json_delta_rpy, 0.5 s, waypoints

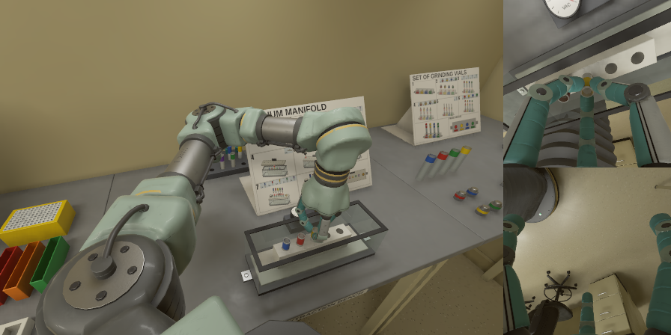R 332 -431 334, 0 0 -100, 14 -99 0, 142, tips 0 -84 145, 73 42 146, -72 42 146. L 391 231 99, -1 0 -100, 97 -25 -1, 10, tips 0 12 146, 11 -6 146, -12 -7 146. Base. Head 51 36. Camera 79 68 511, 50 63 -59, 78 -62 0

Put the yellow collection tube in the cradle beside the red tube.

{"right": {"position": {"x": -0.2, "y": 0.0, "z": 0.1}, "thumb": {"thumb_x": 0.0, "thumb_y": -0.1, "thumb_z": -0.1}, "index": {"index_x": 0.1, "index_y": 0.0, "index_z": -0.1}, "middle": {"middle_x": 0.0, "middle_y": -0.8, "middle_z": 0.0}}, "left": {"position": {"x": 0.0, "y": -0.2, "z": -5.8}, "rotation": {"roll": 0.0, "pitch": -0.1, "yaw": 0.0}, "grip": 0.00, "thumb": {"thumb_x": 0.0, "thumb_y": -2.5, "thumb_z": -1.5}, "index": {"index_x": -4.5, "index_y": 2.5, "index_z": -2.5}, "middle": {"middle_x": 5.0, "middle_y": 2.5, "middle_z": -2.5}}}
